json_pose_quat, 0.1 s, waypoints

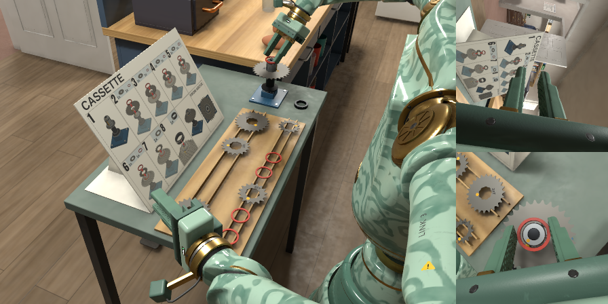R 486 -374 150, 37 49 -79, 80 -60 0, 41. L 439 354 229, 88 -47 -1, 0 -1 100, 17. Base. Camera 152 741 734, 30 -70 -64, -92 -40 1
{"right": {"position": [0.486, -0.374, 0.150], "rotation": [0.145, -0.847, -0.423, -0.289], "gripper": 0.041}, "left": {"position": [0.439, 0.354, 0.229], "rotation": [0.602, 0.610, 0.363, 0.365], "gripper": 0.017}, "base": [0.000, 0.000, 0.000]}

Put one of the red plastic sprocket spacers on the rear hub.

{"right": {"position": [0.486, -0.374, 0.138], "rotation": [0.149, -0.843, -0.429, -0.287], "gripper": 0.039}}
